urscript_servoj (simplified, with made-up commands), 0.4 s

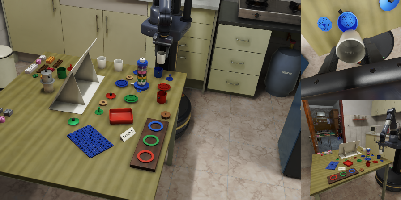R joints -23 43 102 -1 35 19, 422 149 911, -1 -1 -100, 7 -100 1, 55. Torso joints 586. Base. Camera 2138 710 1813, -78 -28 -57, -37 93 5
servoj([-0.3934, 0.7493, 1.7865, -0.0149, 0.6143, 0.3360])
rq_move(128)
set_torso([0.586])
set_base([0.000, 0.000, 0.0000])

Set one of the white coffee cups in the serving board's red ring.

servoj([-0.5882, 0.8497, 1.5709, 0.0000, 0.7219, 0.4204])
rq_move(132)
